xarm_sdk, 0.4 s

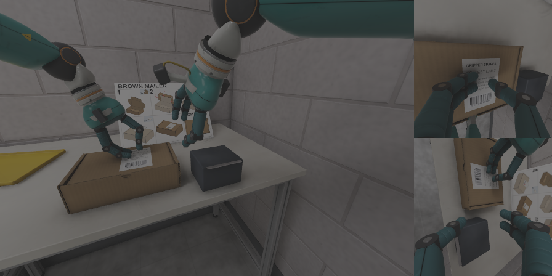R 535 44 176, 46 39 -80, 78 25 57, 59, tips 0 -39 146, 12 37 147, -12 38 147. L 597 199 97, 17 -37 -91, 30 -86 41, 17, tips 0 18 145, 12 -16 147, -12 -16 147. Base. Camera 201 -2 274, 94 -2 -35, -2 -100 0
right.set_servo_cartesian([535.0, 43.8, 176.2, 144.2, -11.0, 115.8])
right.set_gripper_position(398)
right.move_thumb(0.0, -38.6, 145.6)
right.move_index(11.5, 37.4, 146.6)
right.move_middle(-11.5, 37.8, 146.8)
left.set_servo_cartesian([597.5, 198.8, 96.5, 156.0, -2.4, 20.1])
left.set_gripper_position(115)
left.move_thumb(0.0, 17.7, 145.3)
left.move_index(11.5, -16.4, 147.2)
left.move_middle(-11.5, -16.4, 147.0)
base.move(0.0, 0.0, 0.0)

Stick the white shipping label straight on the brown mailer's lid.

right.set_servo_cartesian([535.9, 37.2, 175.8, 143.8, -11.9, 116.1])
right.set_gripper_position(404)
right.move_thumb(0.0, -39.6, 145.5)
right.move_index(11.5, 37.7, 146.6)
right.move_middle(-11.5, 38.2, 146.9)
left.set_servo_cartesian([590.2, 169.9, 90.4, 156.4, -2.0, 19.9])
left.set_gripper_position(157)
left.move_thumb(0.0, 17.3, 145.2)
left.move_index(11.5, -23.4, 148.2)
left.move_middle(-11.5, -22.2, 147.4)
base.move(0.1, 0.0, 0.0)
